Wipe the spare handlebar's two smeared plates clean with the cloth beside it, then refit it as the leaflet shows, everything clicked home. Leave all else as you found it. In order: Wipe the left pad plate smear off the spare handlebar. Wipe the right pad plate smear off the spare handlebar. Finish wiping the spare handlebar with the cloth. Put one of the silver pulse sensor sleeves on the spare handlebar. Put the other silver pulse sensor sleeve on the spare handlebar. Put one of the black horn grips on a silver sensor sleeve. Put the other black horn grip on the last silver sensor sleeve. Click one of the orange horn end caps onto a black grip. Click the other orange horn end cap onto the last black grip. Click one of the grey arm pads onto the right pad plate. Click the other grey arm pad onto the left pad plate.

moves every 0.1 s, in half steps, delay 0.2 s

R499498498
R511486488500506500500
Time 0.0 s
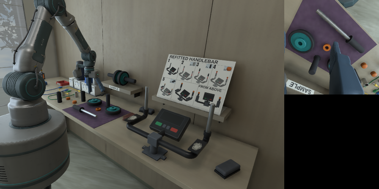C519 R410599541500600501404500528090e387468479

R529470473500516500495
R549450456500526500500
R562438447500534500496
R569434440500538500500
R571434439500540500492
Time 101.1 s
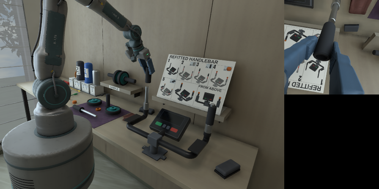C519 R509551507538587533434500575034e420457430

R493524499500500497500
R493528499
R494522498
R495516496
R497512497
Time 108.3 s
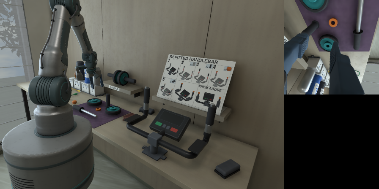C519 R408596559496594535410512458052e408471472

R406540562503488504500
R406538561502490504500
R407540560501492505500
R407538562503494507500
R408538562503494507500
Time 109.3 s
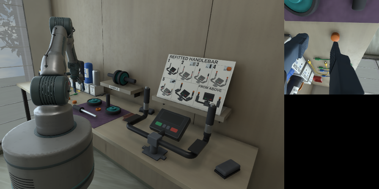C519 R358617593484593534417506445052e387498499

R406538554502496508500
R409536551500496507500
R426528543501496506500
R445522532
R473512518502498504500
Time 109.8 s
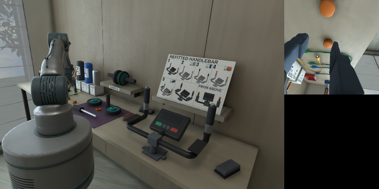C519 R335626606478592532419501442052e376519508

R489504505
hold
hold
R498518506
R496538516
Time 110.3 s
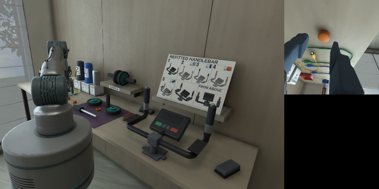C519 R332628609476592533419500441052e375524509

R493552520
R492546519
R492536511
R495526507502500501490
R499512504
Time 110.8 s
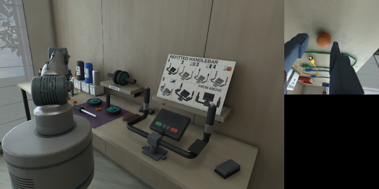C519 R329639614476592532419500441052e373537513

R505502504
R506496502
hold
hold
R501496496500500500460
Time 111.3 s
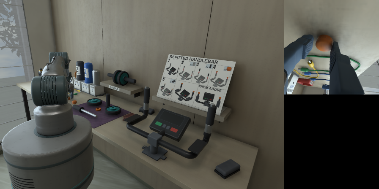C519 R330641615476591533419500441042e374540513

R501496496500500500460
R502496497500500500490
R502496497501500498490
R502496497501500498490
R501496496500500500500
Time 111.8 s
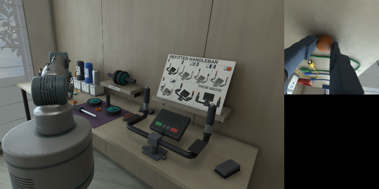C519 R330641615476591533419500441035e374540513

hold
hold
hold
hold
R507466487
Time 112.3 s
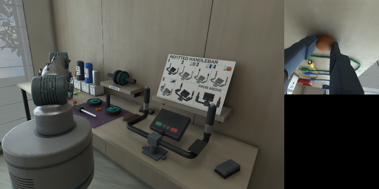C519 R330641615476591533419500441035e374540513

R515438476
R537416462501500498500
R560426447501502496500
R580438444499502494500
R593450443497502493500
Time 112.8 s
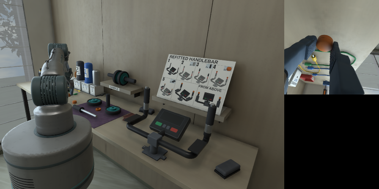C519 R338627607478591534419502442035e377521509

R597458444497502493500
R598458443497502493500
R598456440497502493500
R598456440499504492500
R595458440
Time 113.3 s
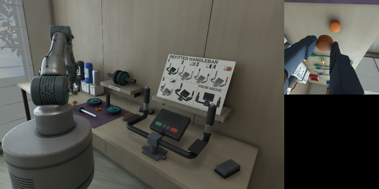C519 R362616593483593534418506443035e388499500

R595458440497502493500
R597458439497502493500
R596456438497502493500
R596456438496504495500
R596456438496506495500
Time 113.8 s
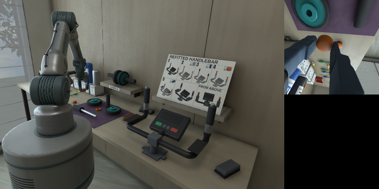C519 R383607579488593534417509445035e399484488

R594458439498508496500
R595458439498510496500
R596456439497512498500
R597456439497514498500
R596456440498516499500
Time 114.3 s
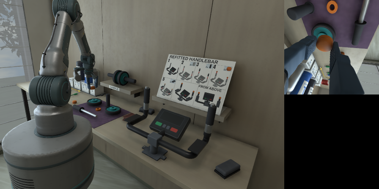C519 R406597564493594533414511450035e409472474

R597456441498518499500
R598454442498520499500
R598454444498522499500
R597456443500526500500
R599454446500528500500
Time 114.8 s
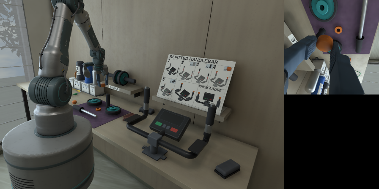C519 R430586549498594533407510464035e416464458

R599454445500530500500
R599454445500530500500
R599456445502530500500
R600456446502530500500
R601458446502532500500
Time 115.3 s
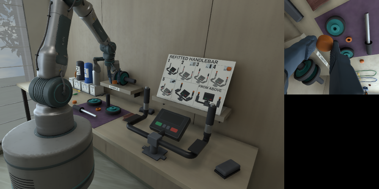C519 R457575534505594534401509491035e419460445

R602460445502536500500
R602464444502538500500
R603468441504542502500
R605474442504544502500
R606480441506548501500
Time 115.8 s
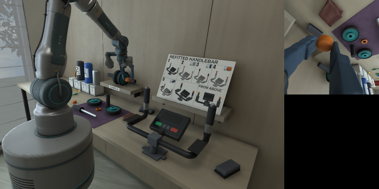C519 R482566520514593534403506523035e421458437

R604486445507550502500
R598492447508552504500
R582496458508544503500
R561500470505534501500
R532498483
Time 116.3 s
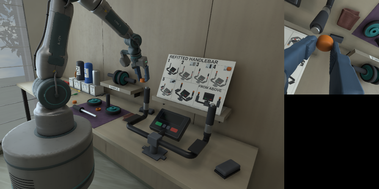C519 R503564509523592533417501556035e426459435

R510496493502508499500
hold
hold
hold
hold
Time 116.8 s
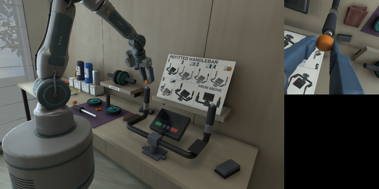C519 R507564507526591532423500563035e427459435

hold
R496498501
hold
hold
R496498498
hold
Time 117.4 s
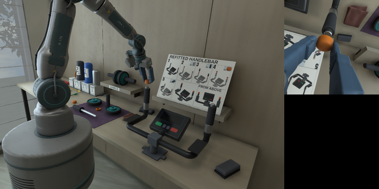C519 R507565507526591532422500563035e428459435

hold
R495512497499500498500
R493526495
R495532497
R497526497
R497522497
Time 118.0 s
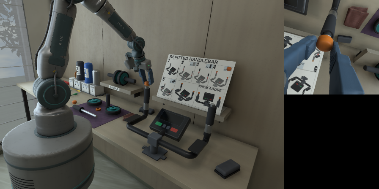C519 R507569507526591531422501563035e429460436

R497522497
R497524497
R497524497498500501500
R497526497
hold
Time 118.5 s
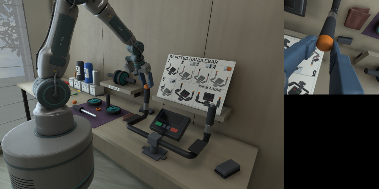C519 R507573507528591532422501563035e431460438

R497514497
R497506497
R497498497
R497494497
hold
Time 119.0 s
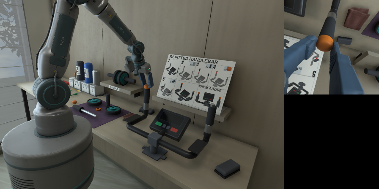C519 R507573507526591532422500563035e430460438

hold
R499492496499500498510
R499492496499500498509
hold
R499494496
R497496497500500500508
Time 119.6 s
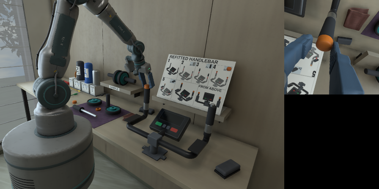C519 R507572507526591531422501563045e430460437

R494498499
R490496500
R486472499
R479446497
R456446503497500497500
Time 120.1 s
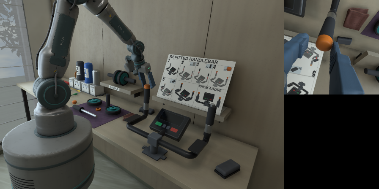C519 R506571507526591531423500563052e429460437

R429470517496502495500
R408500536
R401520547499502498500
R400530551
R399532554
